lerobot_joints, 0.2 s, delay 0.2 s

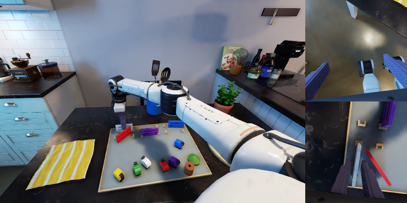R joints 84 22 -87 34 -94 86 136, 640 -297 49, 0 -1 -100, -83 56 0, 23. L joints 104 49 -88 115 104 -98 67, 396 194 200, 0 0 -100, 0 -100 0, 128. Torso joints 304. Base. Head -42 31. Camera 137 -60 527, 64 -57 -51, -67 -74 0
{"right_j1.pos": 84.3, "right_j2.pos": 21.9, "right_j3.pos": -87.4, "right_j4.pos": 33.8, "right_j5.pos": -93.6, "right_j6.pos": 86.1, "right_j7.pos": 136.3, "right_grip.pos": 18, "left_j1.pos": 104.5, "left_j2.pos": 48.6, "left_j3.pos": -88.0, "left_j4.pos": 114.6, "left_j5.pos": 104.2, "left_j6.pos": -97.6, "left_j7.pos": 67.2, "left_grip.pos": 100, "t1.pos": 304.1, "forward.pos": 0.0, "left.pos": 0.0, "turn_left.pos": 0.0, "pan.pos": -42.1, "tilt.pos": 30.9}

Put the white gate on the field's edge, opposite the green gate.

{"right_j1.pos": 84.3, "right_j2.pos": 21.9, "right_j3.pos": -87.4, "right_j4.pos": 33.9, "right_j5.pos": -93.6, "right_j6.pos": 86.0, "right_j7.pos": 136.3, "right_grip.pos": 0, "left_j1.pos": 104.5, "left_j2.pos": 48.5, "left_j3.pos": -88.0, "left_j4.pos": 114.6, "left_j5.pos": 104.2, "left_j6.pos": -97.6, "left_j7.pos": 67.2, "left_grip.pos": 100, "t1.pos": 304.1, "forward.pos": 0.0, "left.pos": 0.0, "turn_left.pos": 0.0, "pan.pos": -42.0, "tilt.pos": 30.9}
